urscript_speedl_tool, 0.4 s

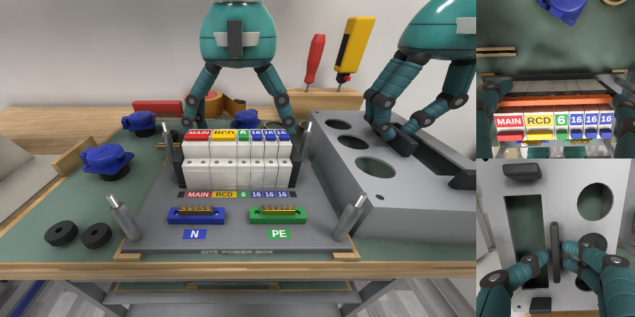R 227 118 232, 0 100 0, -100 0 5, 15, tips 0 -17 145, 12 16 146, -12 16 147. L 1 130 252, 1 100 0, 100 -1 -7, 126, tips 0 78 144, 12 -60 148, -12 -79 144. Base. Head 0 37. Camera 216, 0 60 80, 100 0 0

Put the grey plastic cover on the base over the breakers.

speedl(in_tool([0.001, 0.000, 0.007, -0.01, 0.01, 0.00]), a=5) # right
rq_move(255) # right
set_thumb([0.000, 0.029, -0.012]) # right
set_index([0.000, -0.024, -0.008]) # right
set_middle([0.000, -0.023, -0.008]) # right
speedl(in_tool([0.000, 0.000, 0.000, 0.00, 0.00, 0.00]), a=5) # left
rq_move(0) # left
set_thumb([0.000, 0.013, -0.009]) # left
set_index([0.000, -0.043, -0.013]) # left
set_middle([0.000, -0.022, -0.015]) # left
set_base([0.000, 0.000, 0.000])
set_head([0.00, 0.00])
